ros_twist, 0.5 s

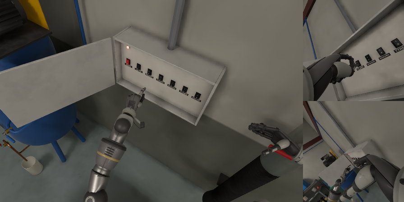R 401 -171 1502, 20 97 -15, 98 -20 1, 81, tips 13 -10 103, 18 89 104, 3 90 105, -11 90 102, -24 88 86. L 803 132 1284, 62 -54 -57, -59 15 -79, 0, tips 28 -65 79, 25 -94 101, 4 -34 54, -9 -32 49, -19 -32 46. Camera 212 285 2014, 60 -21 -77, -23 -97 9

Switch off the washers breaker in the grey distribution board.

right_twist: {linear: {x: 0.000, y: 0.000, z: 0.000}, angular: {x: 0.00, y: 0.00, z: 0.00}}
right_gripper: {position: 0.081}
right_thumb: {thumb_x: 0.000, thumb_y: 0.000, thumb_z: 0.000}
right_index: {index_x: 0.000, index_y: 0.000, index_z: 0.000}
right_middle: {middle_x: 0.000, middle_y: 0.000, middle_z: 0.000}
right_ring: {ring_x: 0.000, ring_y: 0.000, ring_z: 0.000}
right_little: {little_x: 0.000, little_y: 0.000, little_z: 0.000}
left_twist: {linear: {x: -0.005, y: 0.007, z: 0.001}, angular: {x: 0.00, y: 0.00, z: 0.00}}
left_gripper: {position: 0.000}
left_thumb: {thumb_x: 0.000, thumb_y: 0.000, thumb_z: 0.000}
left_index: {index_x: 0.000, index_y: 0.000, index_z: 0.000}
left_middle: {middle_x: 0.000, middle_y: 0.000, middle_z: 0.000}
left_ring: {ring_x: 0.000, ring_y: 0.000, ring_z: 0.000}
left_little: {little_x: 0.000, little_y: 0.000, little_z: 0.000}
